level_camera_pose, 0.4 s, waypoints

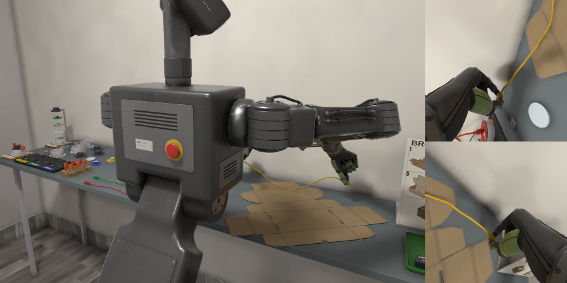R 496 440 1083, 29 93 -25, 65 0 76, 1, tips 15 35 124, 17 56 126, 7 45 63, -10 43 56, -22 42 51. L 120 442 1321, -20 87 46, -83 10 -54, 1, tips 15 -36 124, 16 -57 125, 7 -45 64, -10 -43 56, -22 -42 51. Base. Camera 1339, 0 26 97, 100 0 0
R624610521529593475565500576001t500500500i500500500m500500500r500500500l500500500 L530610580480587546417510446001t500500500i500500500m500500500r500500500l500500500 B500500500

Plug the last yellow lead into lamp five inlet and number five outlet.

R604599510515598487560501580000t503517494i503482493l501499501 L512599567487596526428509431000t502484495i503514495
